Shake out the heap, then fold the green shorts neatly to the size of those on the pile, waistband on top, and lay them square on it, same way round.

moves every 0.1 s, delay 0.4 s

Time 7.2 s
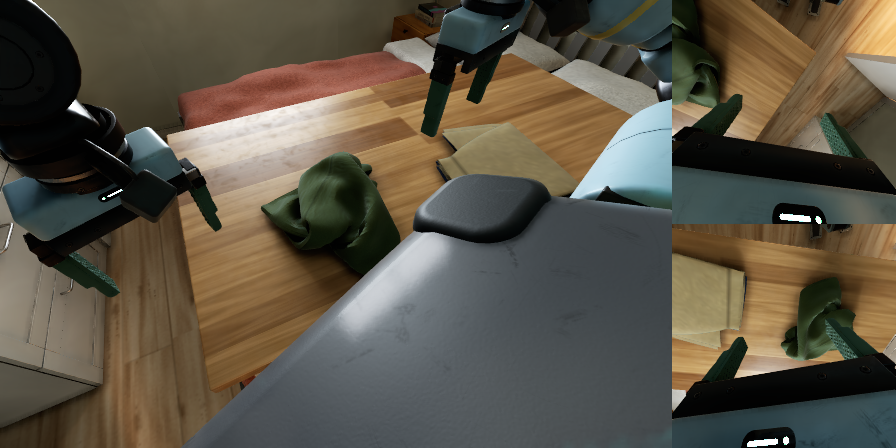C551 R537561343500600500429500430110e605540328 L447572291499600499429499430110e400528232 E456552

hold
B500498498
B499494492
B497488485
B496481477
B495476471
B494472466
B493468461
B493466458
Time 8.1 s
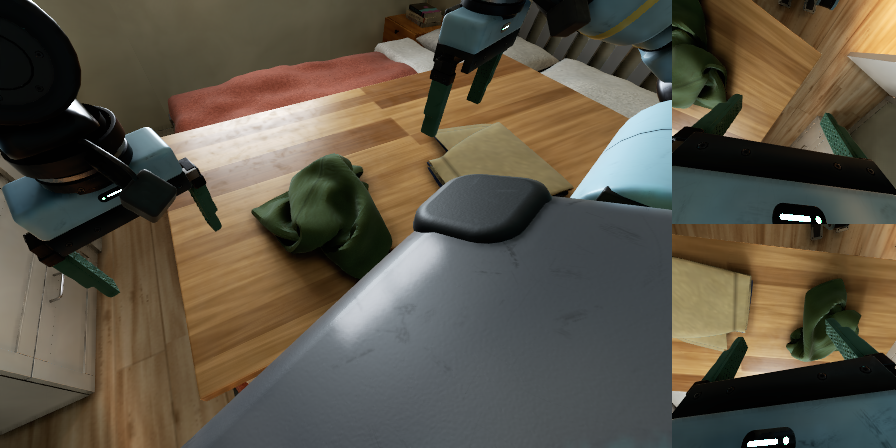C551 R537560343500600500429500430110e603540328 L447572291499600500429499430110e400528231 E456552

B492465457
B492465458
B493466459
B493469461
B494473466
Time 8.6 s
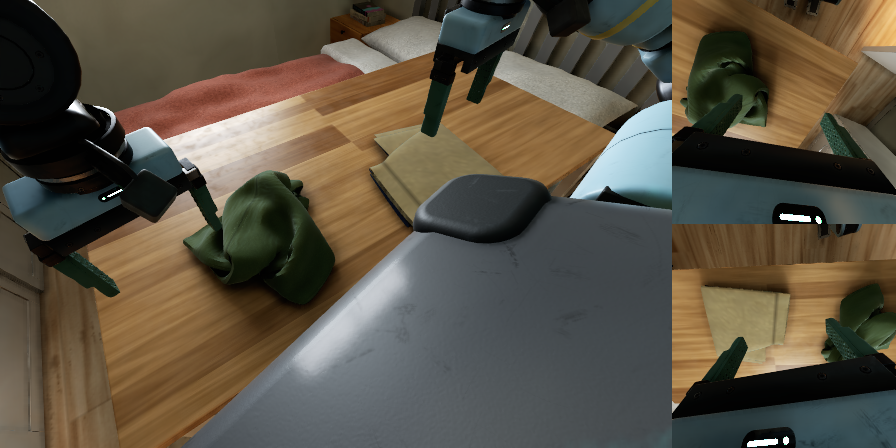C551 R537561343500600500429500430110e601540328 L447572291499600499429499430110e398528229 E456552

B495477472
B497482478
B498488485
B499494493
hold
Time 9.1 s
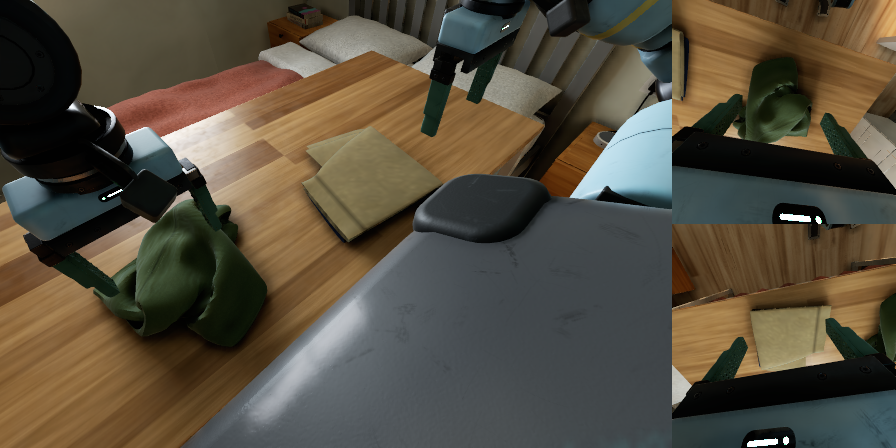C551 R537561343500600500429499430110e602540328 L447572291499600499429499430110e399528230 E456552

hold
hold
hold
hold
hold
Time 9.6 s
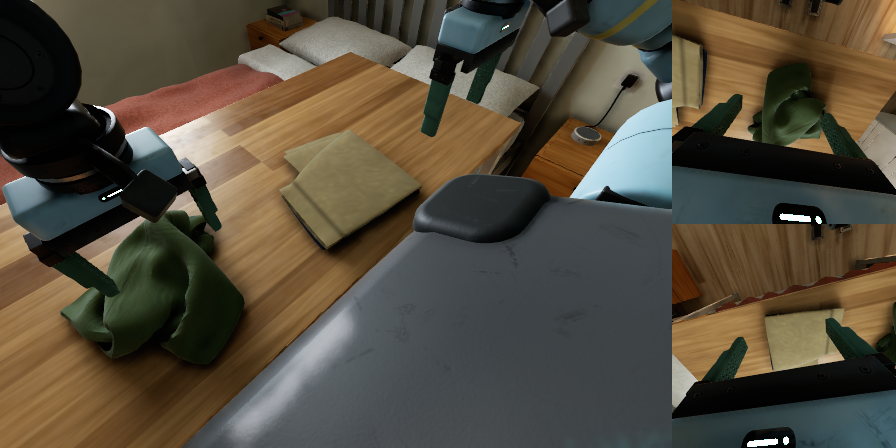C551 R537561343500600500429500430110e605540328 L447572291499600499429499430110e400528232 E456552

hold
E504499
E523496
E553491
E588486
E613482
E624480
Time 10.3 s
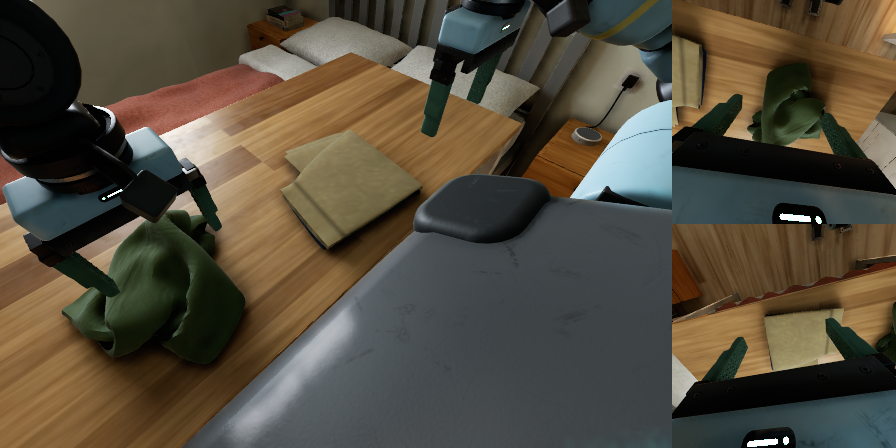C551 R538561343500600500428500430110e605540328 L447572291499600499429499430110e400528232 E456552

E617481
E594485
E558491
hold
hold
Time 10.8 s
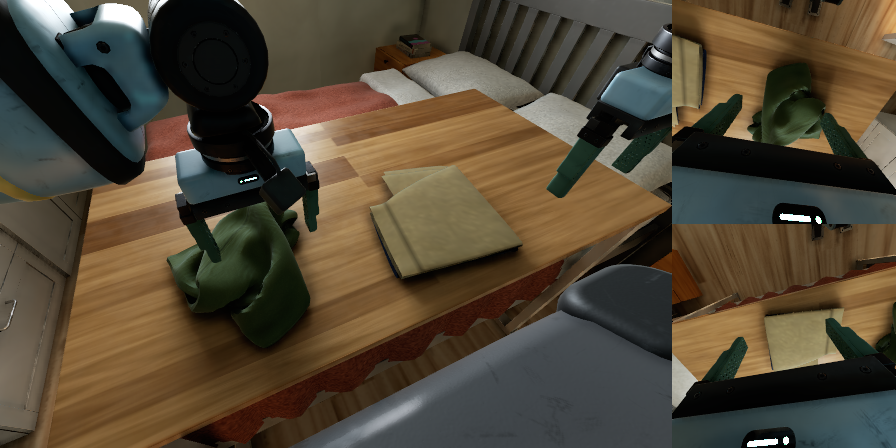C547 R582562314500600500406500467110e636541271 L478573305499600500406499467110e410530272 E481548

hold
hold
hold
hold
L487502501501503500500
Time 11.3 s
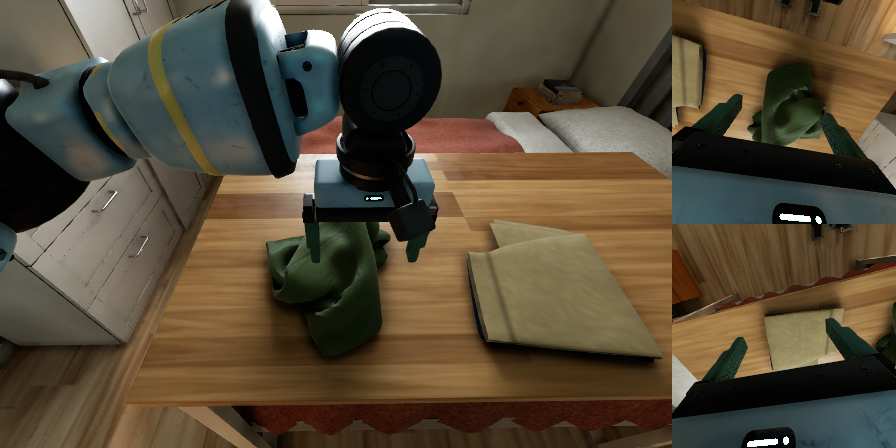C544 R605563281500600500400500499110e642542223 L504574307499600500400499499110e429531297 E500545

L473504502502506499500
L463505503502507499500
L461505504503508499500
L459505504503509499500
L457506504503509499500e457506488
L455506504503510500500e454504484
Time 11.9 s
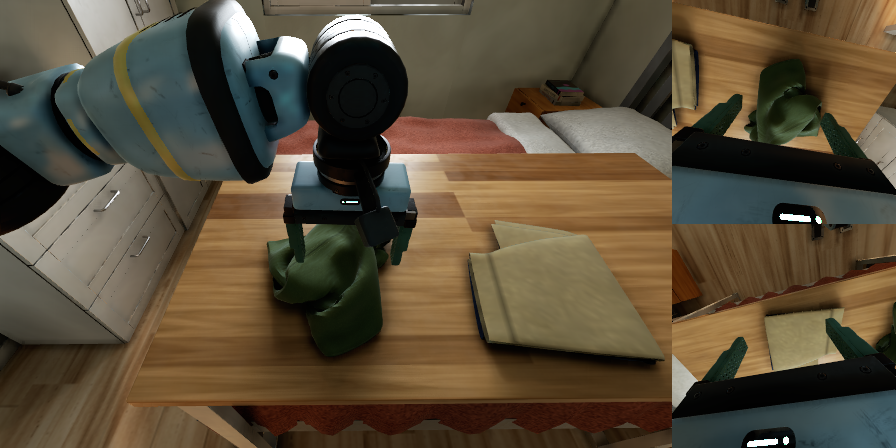C544 R605563281500600500400500500110e642542223 L496575307500600502400500505110e423532296 E500545

L454506504503510500500
L453506504503510499500
L453507505503510499500
L455507504503509499500
L456506504503509499500
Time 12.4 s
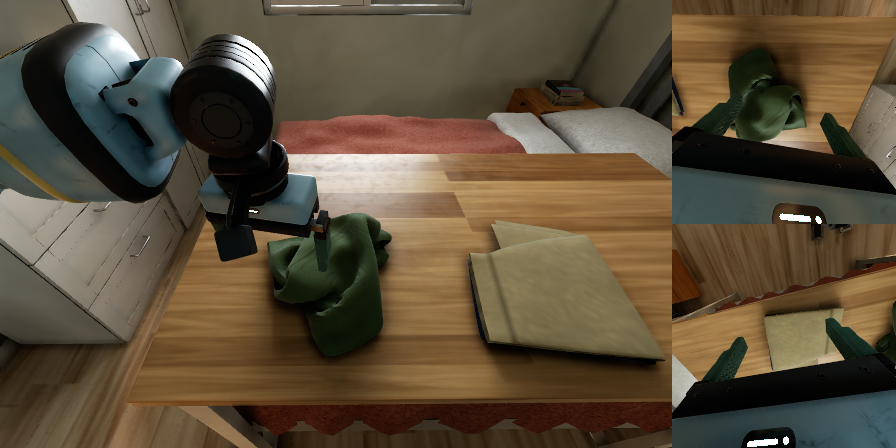C544 R605563281500600500400500500110e643543223 L473578309502600508402501522110e400536291 E500545

L458506504503509500500
L461505504503508500500e469503470
L465505503503508500500
L469504503502507500500
L481503502501504500500
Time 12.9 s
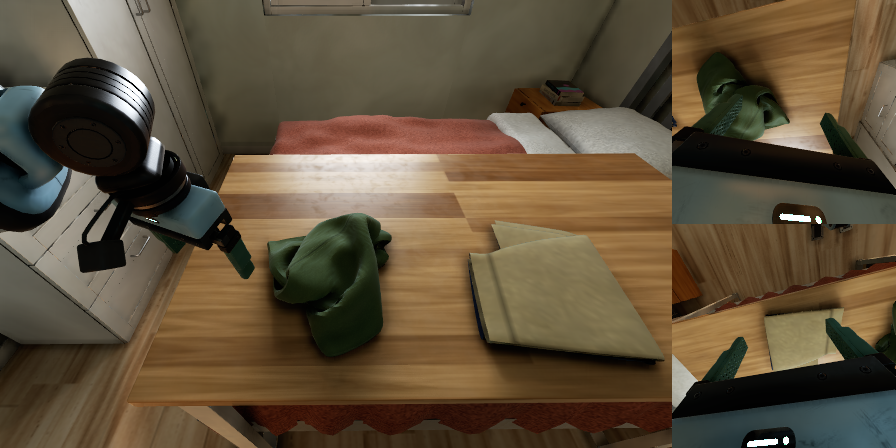C544 R605563281499600500400499500110e642542223 L449582311506599512408501539110e378541277 E500545

hold
L500500500
hold
hold
hold
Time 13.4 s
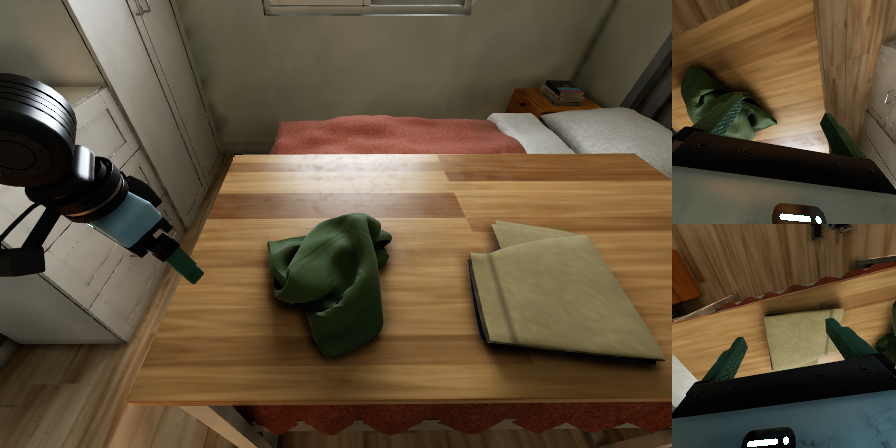C544 R605563281500600500400500500110e643542223 L434584312508599515413500550110e366543264 E500545

R501502501500500501500
R502504503500500502500
R502505504500500503500
R502507505501500504500
R502509507501500506500e499515501
R502511509501500507500e499518503
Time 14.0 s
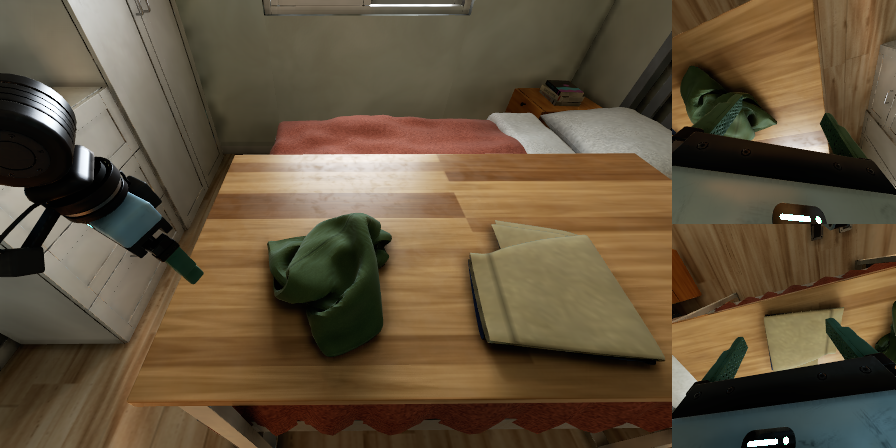C544 R605564281499600500400499500110e643543223 L434584312508599515413500549110e366543263 E500545

R502512511501499507500e499518503
R501515513501499507500e498519505
R499517515501498508500e497522508
R496518517501497509500e496524510
R493520520501496509500e494524515
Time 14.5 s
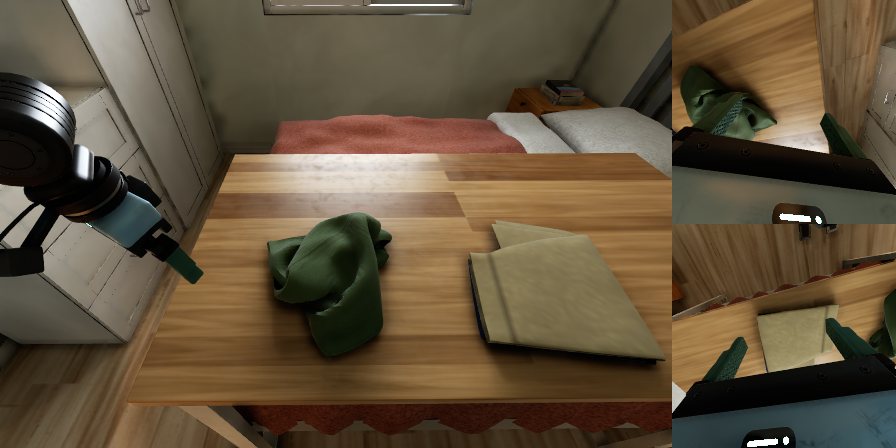C544 R606568285489599501401489500110e642549223 L434584312508599515413500549110e366543264 E500545

R490520523502495509500e493524516
R486521525502494509500e491523520
R482521527502493508500
R478520529502492507500
R474519531502490506500e486517530
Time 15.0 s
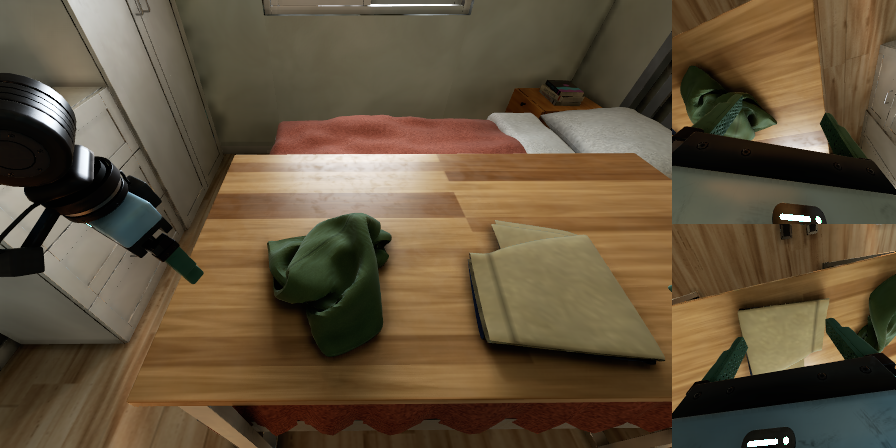C544 R604578294473596501404473494110e640560228 L434584312508599515413500549110e366543264 E500545

R470517532503489505500e485512532
R466515532503488504500e483509533
R464512532504488502500e481506535
R462510531504487500500e480501536
R461507530504486499500e479497536
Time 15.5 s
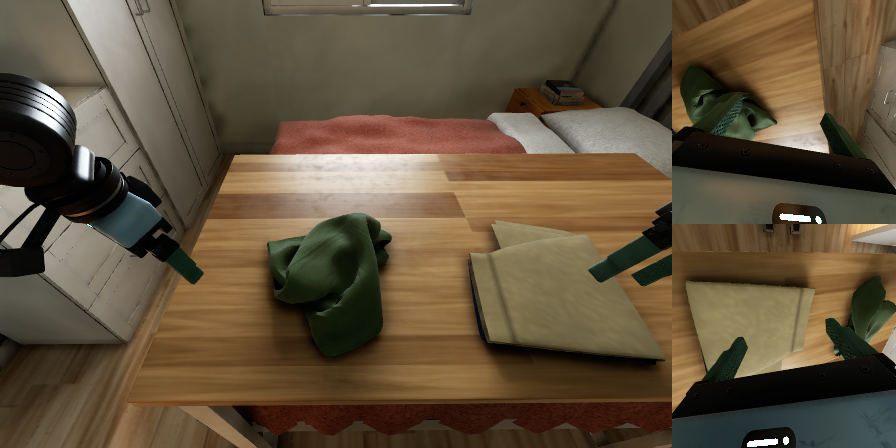C544 R593588309460592499411460478110e634571241 L434584312508599515413500549110e366543263 E500545

R462505529505486497500e478493536
R463503527505487496500e477490534
R465500525505487495500e477486532
R467498524506487493500e477483530
R470498522506488492500e478482527
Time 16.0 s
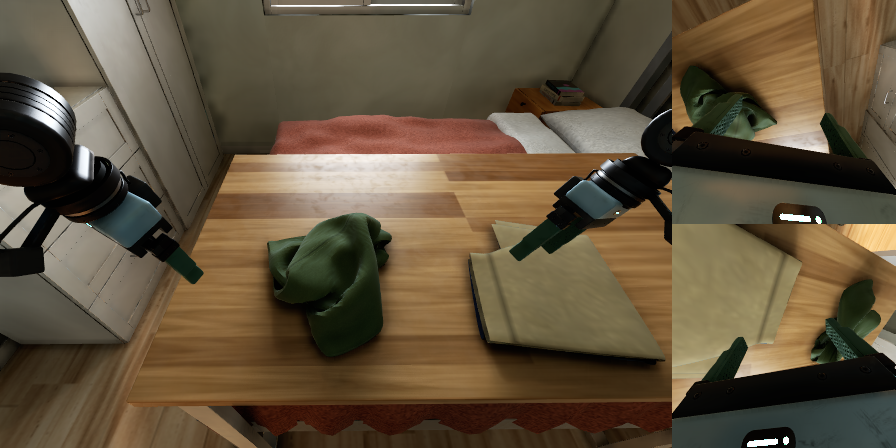C544 R573594326459591495420461455110e623573261 L434584312508599515413500549110e366543263 E500545

R473496520506489492500e479481524
R477495518506490492500e480480522
R481494516505491492500e482480518
R484493515505492492500e483481515
R487493514505493492500e485482512
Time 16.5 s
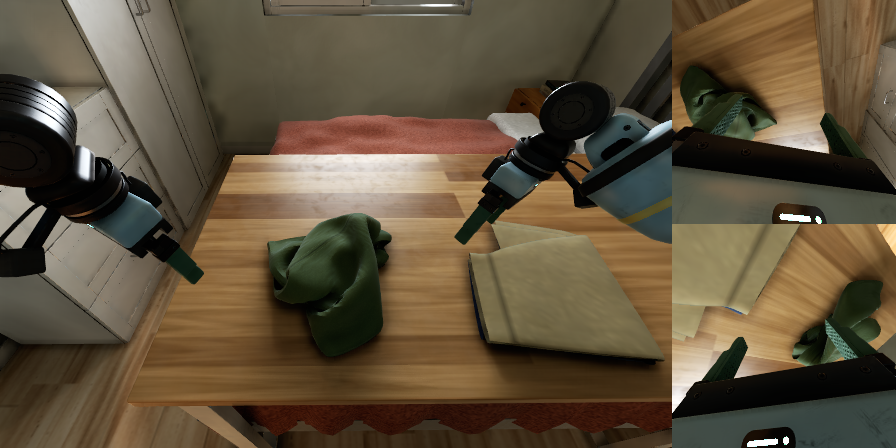C544 R554594338471596495430475433110e611566278 L434584312508599515413500549110e366543264 E500545

R490494511505494493500e488483510
R493494509504495494500e490486508
R494494508503496495500e491489506
R496496506502497496500
R498498504
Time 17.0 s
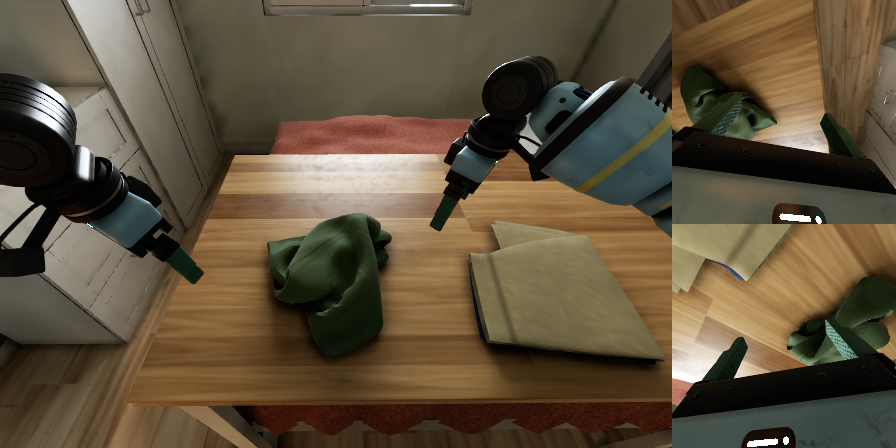C544 R545591346486599501439492421110e601555287 L434584312508599515413500549110e366543263 E500545

R499499501501499499500
hold
R500500500
hold
R500500500500500500460
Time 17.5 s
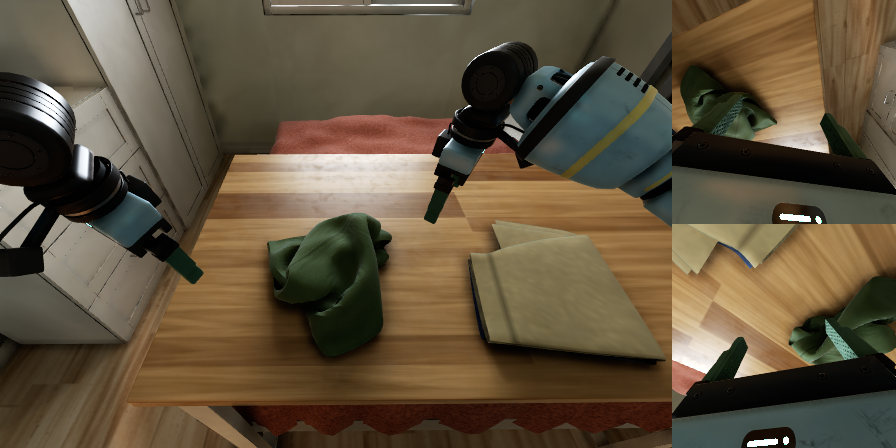C544 R543589350493600504443499418110e596550290 L434584312508599515413500549110e366543263 E500545

R494505503500497501460
R486512508501493502460
R479519511501490502473
R475523512501487503500
R476526511501486503500
R478529510502485503500
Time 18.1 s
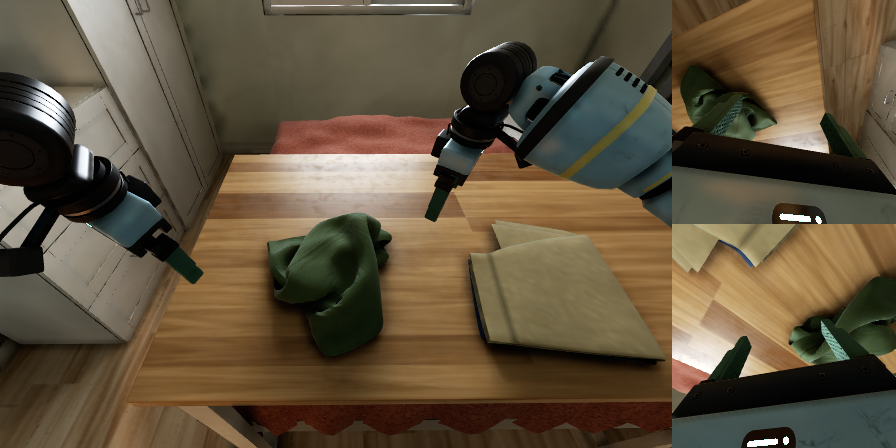C544 R542589350492600505445500417092e596550291 L434584312508599515413500549110e366543264 E500545

R480531508502487503500
R482532506501491502500
R485533505501495501500e486512502
R488533504501498501500e488511501
R492532503
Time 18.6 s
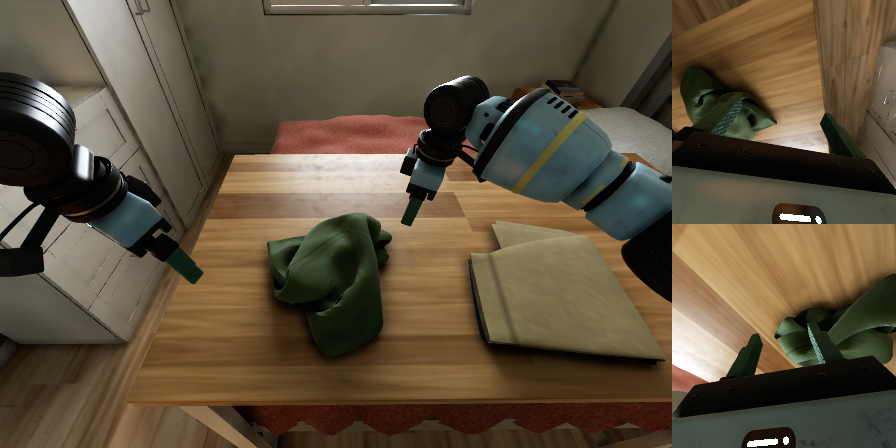C544 R530602356486599505466499406065e586557294 L434584312508599515413500549110e366543263 E500545

R494530502500500500500
R496522501
R498509500
hold
R500500500
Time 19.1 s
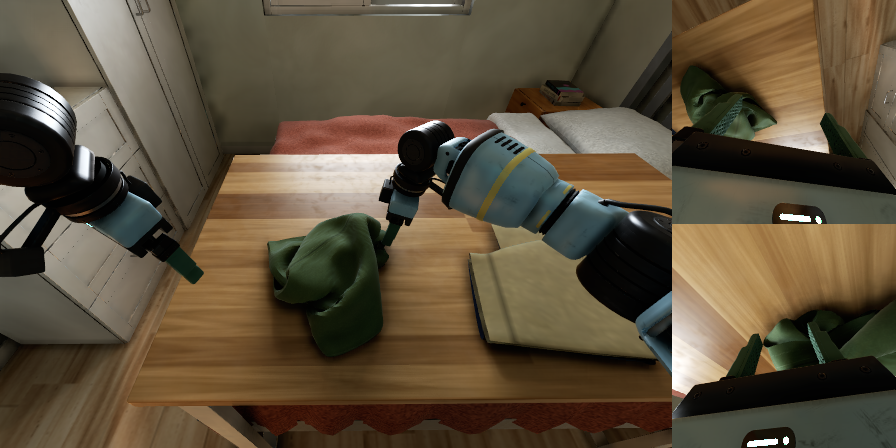C544 R522620358483598504475500403065e578564295 L434584312508599515413500549110e366543264 E500545

hold
hold
hold
R500500500500500500460
R500500500500500500460
R500500500500500500460
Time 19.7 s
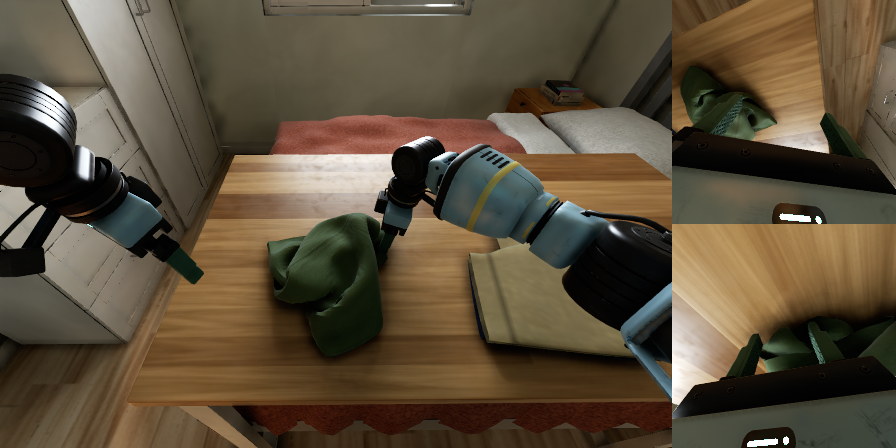C544 R521626358483598504475500403065e576567294 L434584312508599515413500549110e366543263 E500545

R500500500500500500490
R500500500500500500490
R500500500500500500490
R500500500500500500490
R500500500500500500490
R500500500500500500491
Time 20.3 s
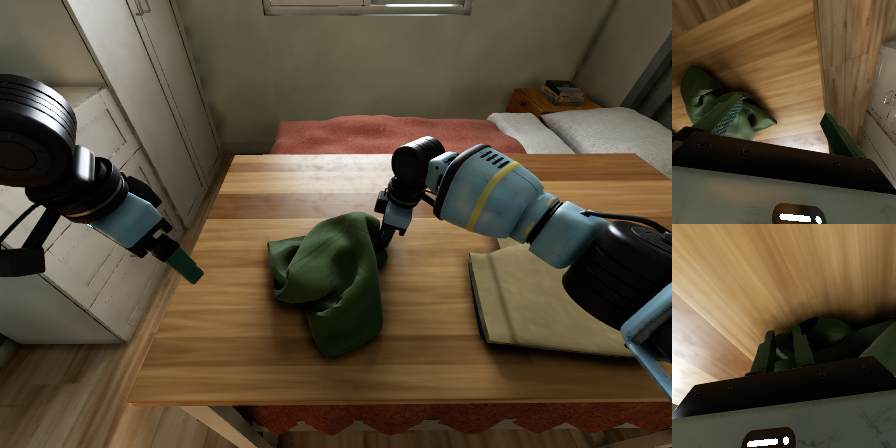C544 R521626358483598504475500403029e576567294 L434584312508599515413500549110e366543263 E500545

hold
R500500500500500500495
hold
hold
hold
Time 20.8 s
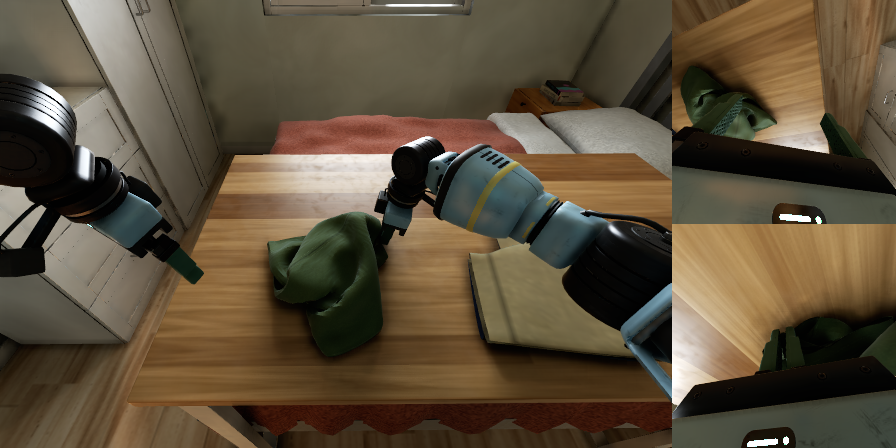C544 R521626358483598504475500403007e576567294 L434584312508599515413500549110e366543263 E500545

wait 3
R499486500501502502500
R497472500502503504500
R496464499502503505500
R495464498502504505500
R495461498502504506500
R494460498502504506500e511485500
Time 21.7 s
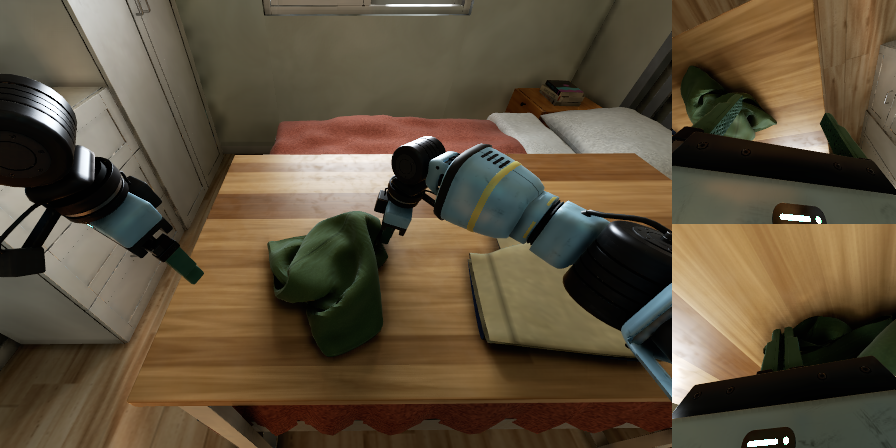C544 R521624358482598505474500404004e577566294 L434584312508599515413500549110e366543263 E500545

R495458499503505506500e510482501
R494456499503505506500
R494453499503505507500
R493453498502505507500
R494452498503505507500
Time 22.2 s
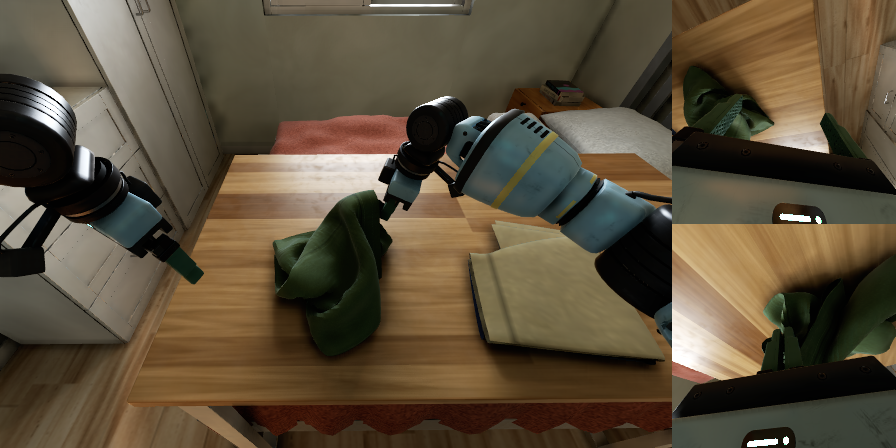C544 R518603357473596510467501406004e583560294 L434584312508599515413500549110e366543263 E500545

R493451498503505507500
R493450498503506507500
R493448499503506507500e501478500
R493448499504505508500e502478499
R493447499506504509500
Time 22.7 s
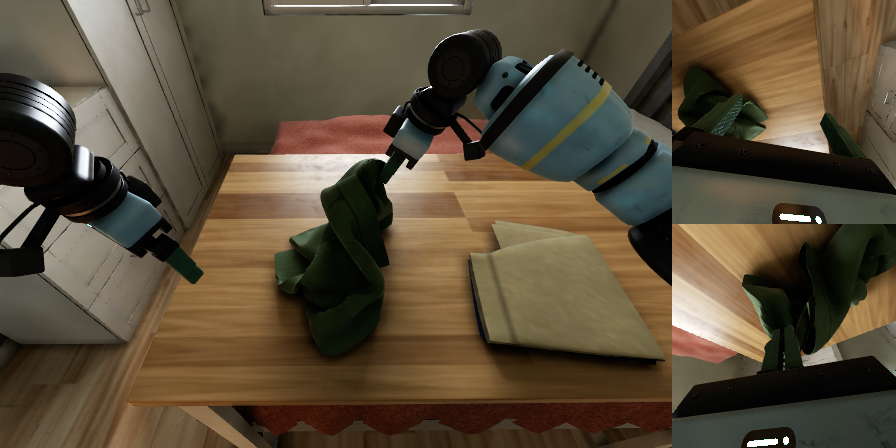C544 R515579356464591518458501409004e587551294 L434584312508599515413500549110e366543263 E500545

R492447499507504509500
R492447499507504509500
R492446499507504509500
R492446499507504509500
R492447499507504509500e496479498
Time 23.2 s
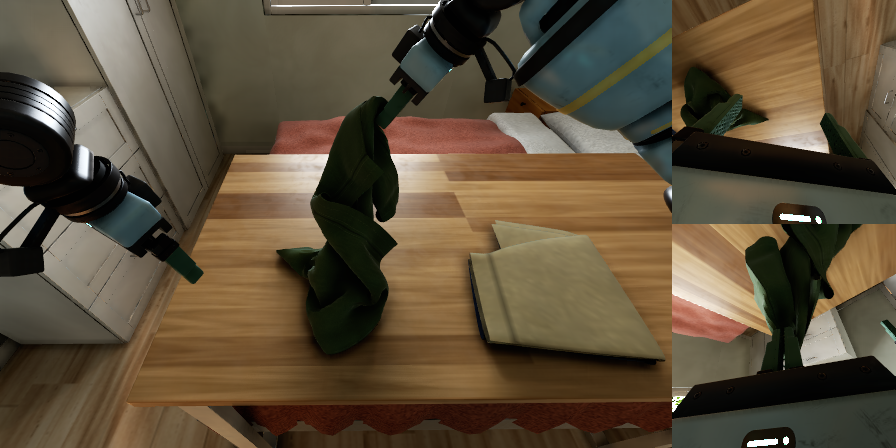C544 R512551356454584528449501414004e587540294 L434584312508599515413500549110e366543263 E500545

R492448499507504509500e495478497
R493448499507504509500e496478496
R493449499506504509500
R493450498506504508500
R492450498507504508500
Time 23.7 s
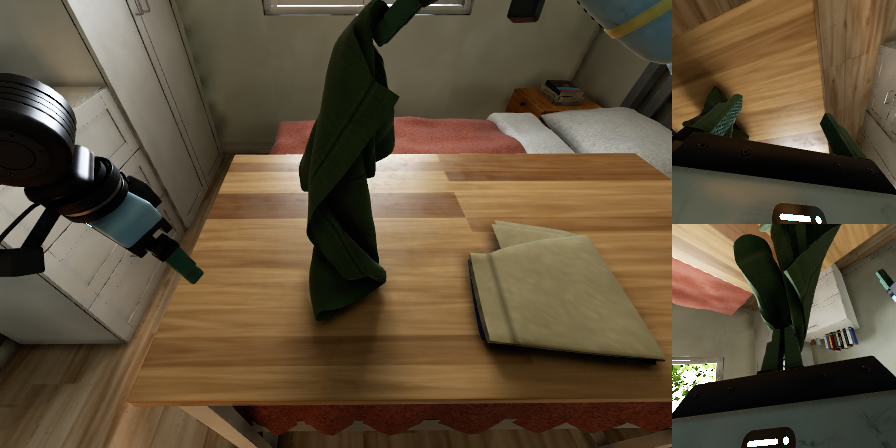C544 R507523355444571542443503418004e585530294 L434584312508599515413500549110e366543263 E500545

R493453499507503508500
R493454499506503508500
R494455498506503508500
R494457498506503507500
R494459498506503507500e491479493
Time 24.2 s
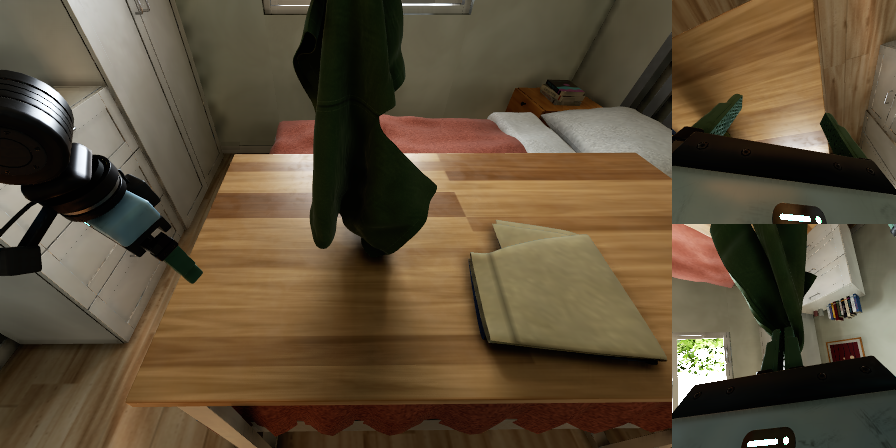C544 R504495354437557553437502423004e580518292 L434583312508599515413500549110e366543263 E500545

R494461499505503507500
R495462499505503506500
R496468499504503505500
R497479499503502504500
hold
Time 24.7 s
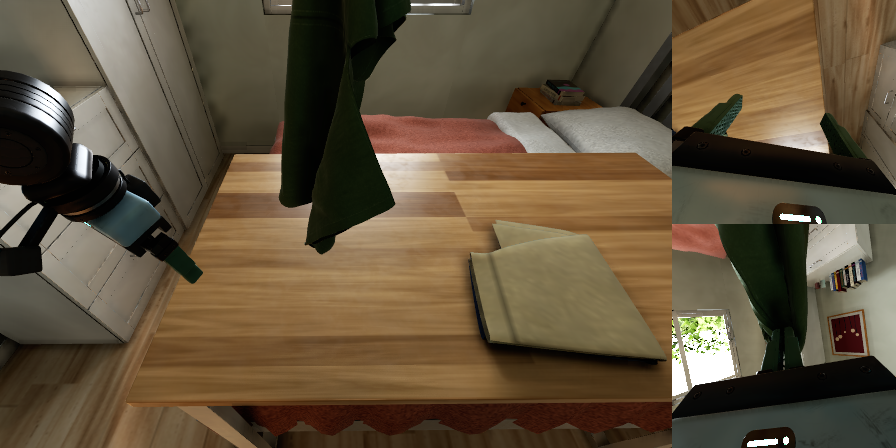C544 R500472354434543561433501426004e574507289 L434584312508599515413500549110e366543263 E500545

hold
R501500500
hold
hold
hold
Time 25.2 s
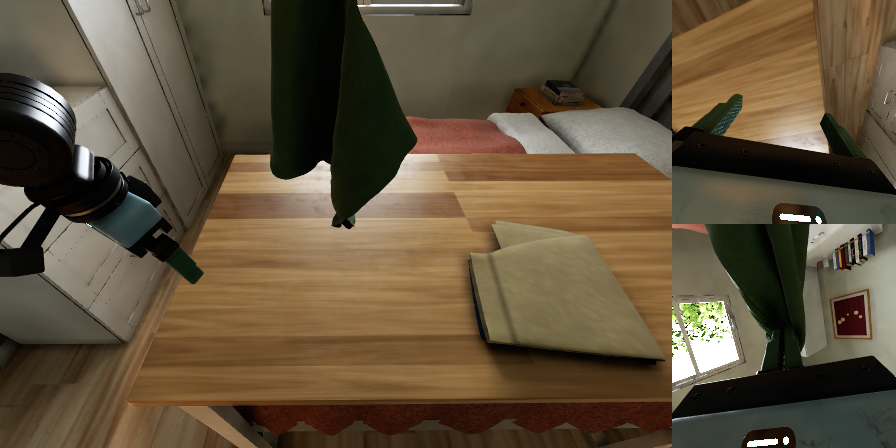C544 R498459354433534566430500429004e569501286 L434584312508599515413500549110e366543264 E500545

E500499
E500487
E500461
E500429
E500406
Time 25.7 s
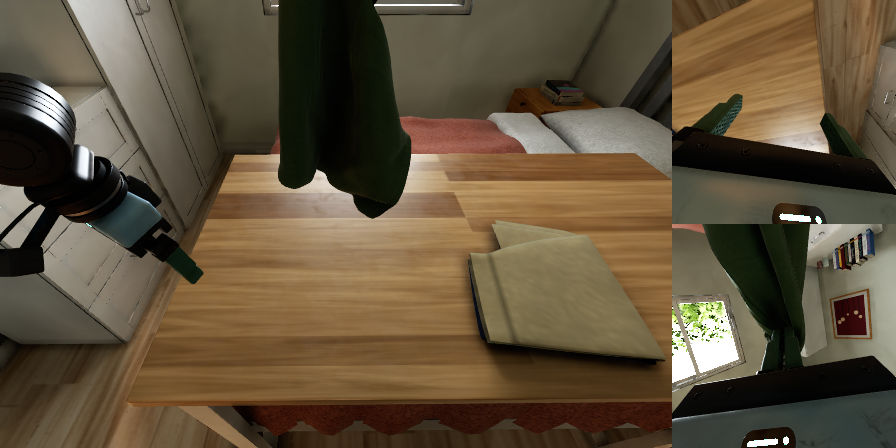C544 R498459354433534566430500429004e569501286 L434584312508599515413500549110e366543263 E500545

E500401
E500418
hold
hold
hold
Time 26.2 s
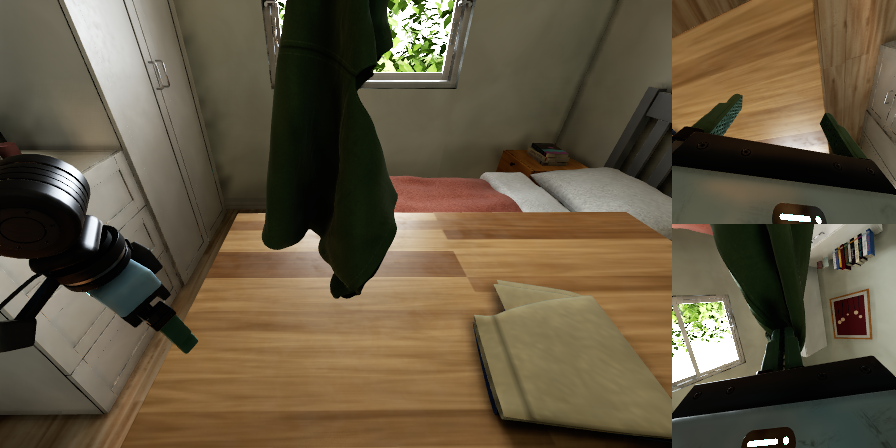C530 R498464352433534566430500429004e569506284 L434589310508599515413500549110e366548261 E500532

hold
hold
hold
hold
hold
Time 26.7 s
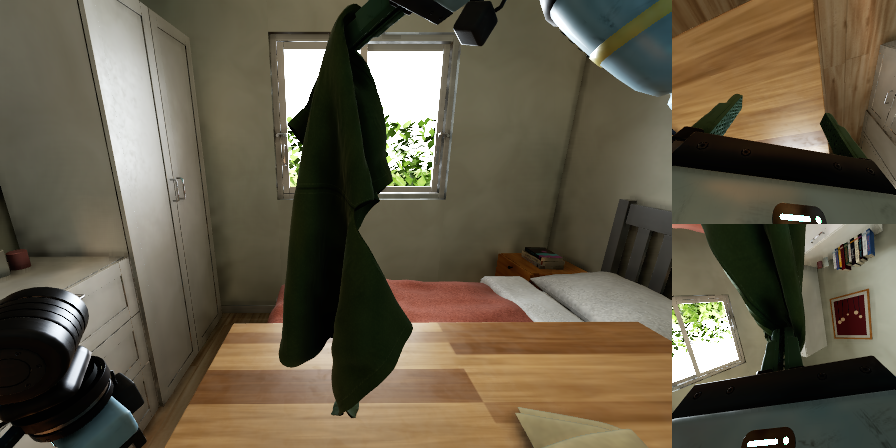C514 R498471351433534566430500429004e569513284 L434596309508599515413500549110e366555261 E500515

hold
hold
hold
hold
hold
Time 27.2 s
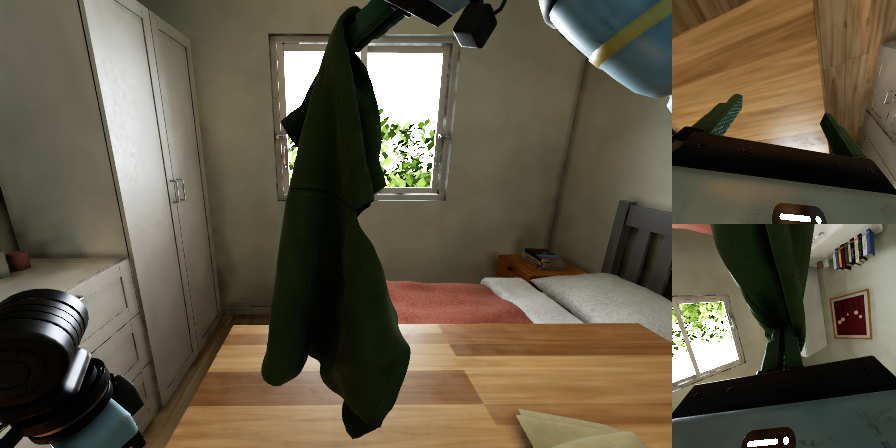C514 R498471351433534566430500429004e569513284 L434596309508599515413500549110e366555261 E500515

hold
hold
hold
hold
hold
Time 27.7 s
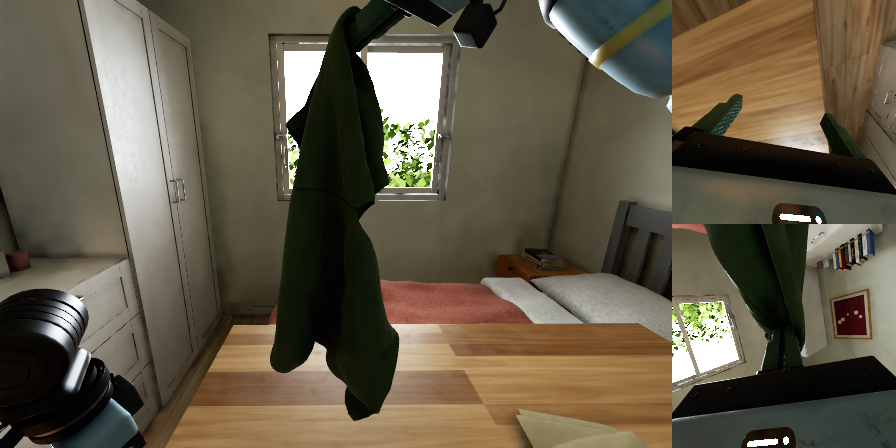C514 R498471351433534566430500429004e569513284 L434596309508599515413500549110e366555261 E500515

hold
hold
hold
hold
hold
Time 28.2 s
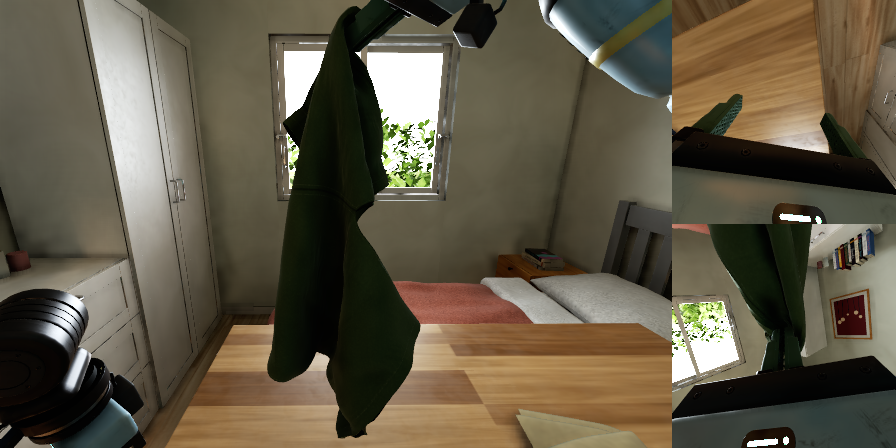C514 R498471351433534566430500429004e569513284 L434596309508599515413500549110e366555261 E500515

hold
hold
hold
hold
hold
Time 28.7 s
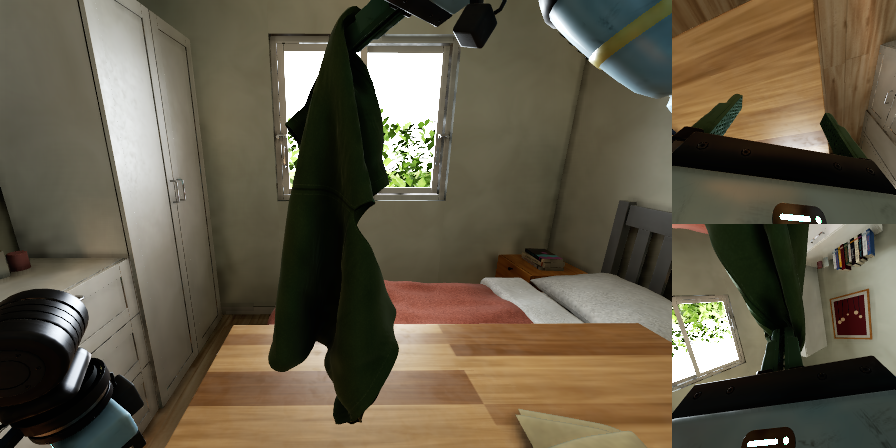C514 R498471351433534566430500429004e569513284 L434596309508599515413500549110e366555261 E500515

hold
hold
hold
hold
hold
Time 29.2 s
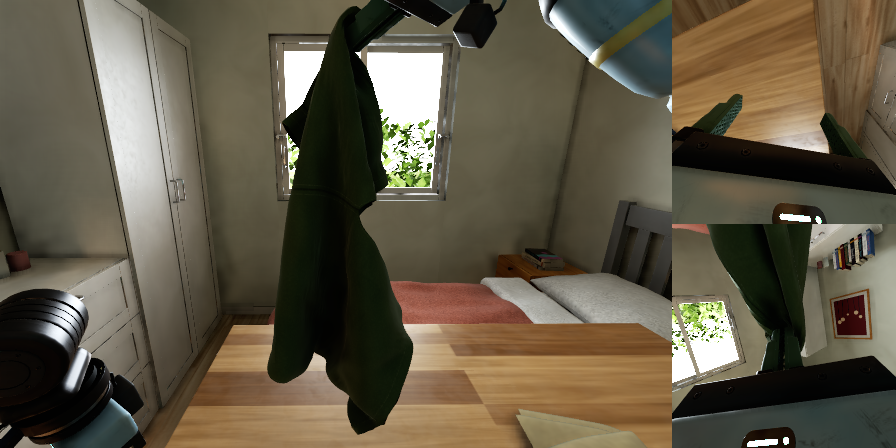C514 R498471351433534566430500429004e569513284 L434596309508599515413500549110e366555261 E500515

hold
hold
hold
hold
hold
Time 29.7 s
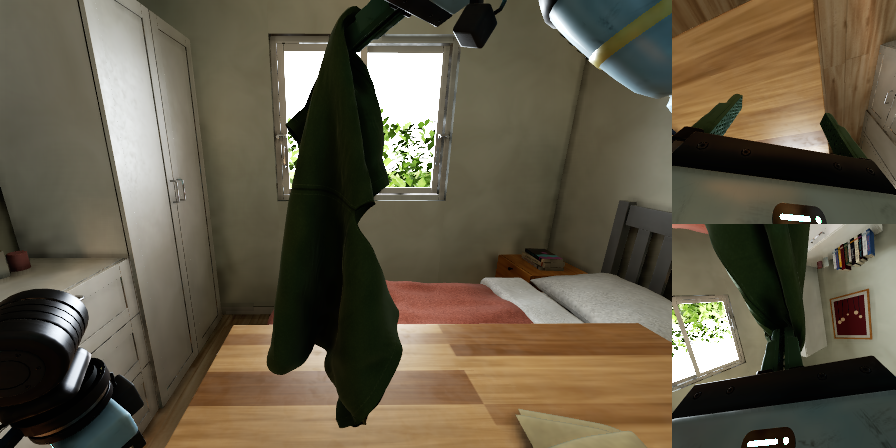C514 R498471351433534566430500429004e569513284 L434596309508599515413500549110e366555261 E500515

hold
hold
hold
hold
hold
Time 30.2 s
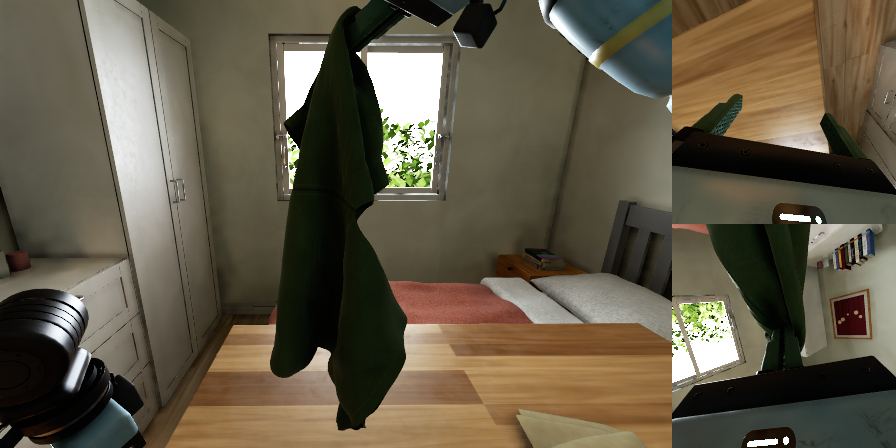C514 R498471351433534566430500429004e569513284 L434596309508599515413500549110e366555261 E500515

hold
hold
hold
hold
hold
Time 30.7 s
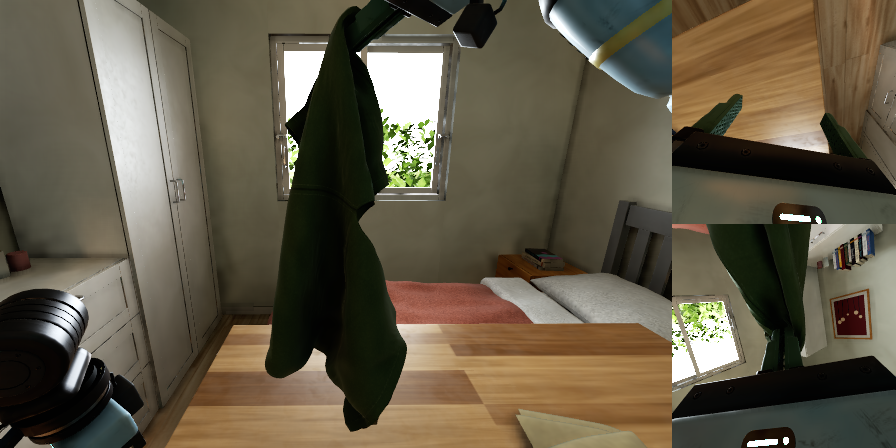C514 R498471351433534566430500429004e569513284 L434596309508599515413500549110e366555261 E500515

hold
hold
hold
hold
hold
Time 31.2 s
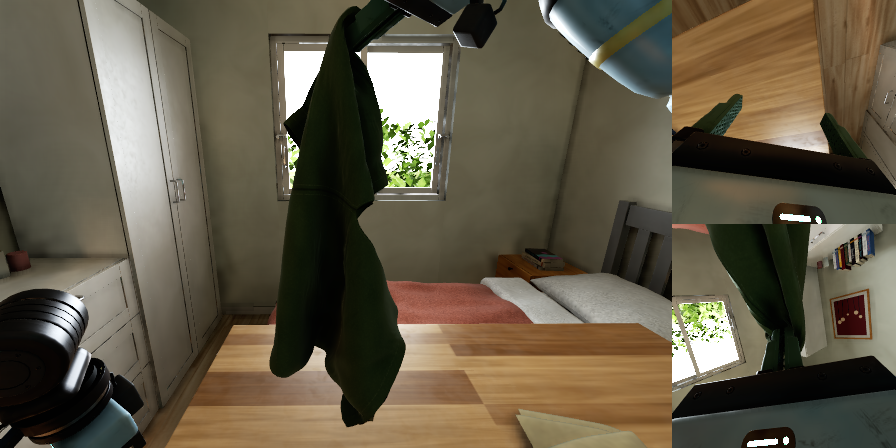C514 R498471351433534566430500429004e569513284 L434596309508599515413500549110e366555261 E500515

hold
hold
hold
hold
hold
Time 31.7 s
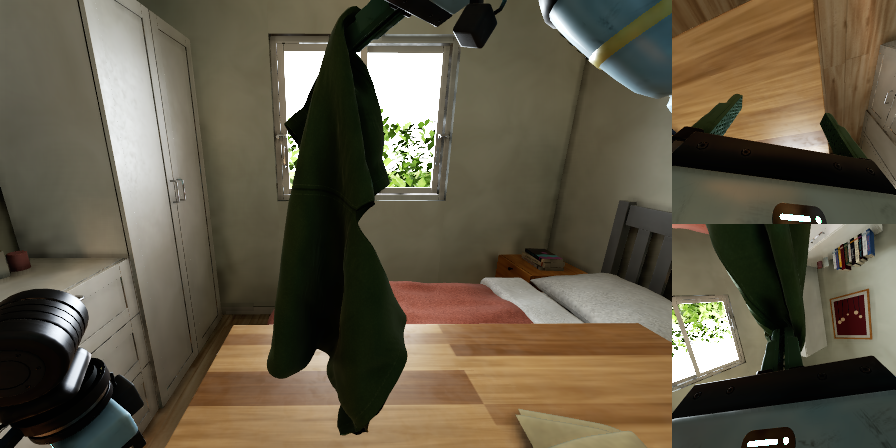C514 R498471351433534566430500429004e569513284 L434596309508599515413500549110e366555261 E500515

hold
hold
hold
hold
hold
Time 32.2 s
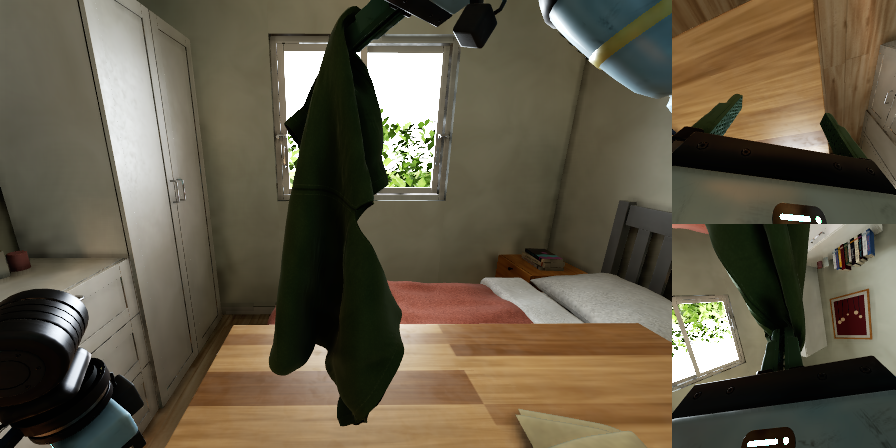C514 R498471351433534566430500429004e569513284 L434596309508599515413500549110e366555261 E500515

hold
hold
hold
hold
hold
